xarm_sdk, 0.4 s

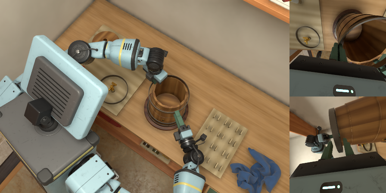R 475 -279 1135, 46 89 0, 0 0 -100, 34. L 524 -88 1140, 0 -2 -100, 1 -100 2, 3. Base. Camera 108 -437 2292, 26 26 -93, 71 -70 0
right.set_servo_cartesian([475.4, -279.4, 1134.6, -89.8, -0.1, -27.1])
right.set_gripper_position(261)
left.set_servo_cartesian([523.7, -87.7, 1139.8, 179.1, -0.2, 0.5])
left.set_gripper_position(23)
base.move(0.0, 0.0, 0.0)

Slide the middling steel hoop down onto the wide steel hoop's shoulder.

right.set_servo_cartesian([477.3, -275.3, 1135.3, -89.8, -0.1, -27.1])
left.set_servo_cartesian([524.1, -87.2, 1140.6, 178.8, -0.2, 0.5])
left.set_gripper_position(0)
base.move(0.0, 0.1, 0.0)
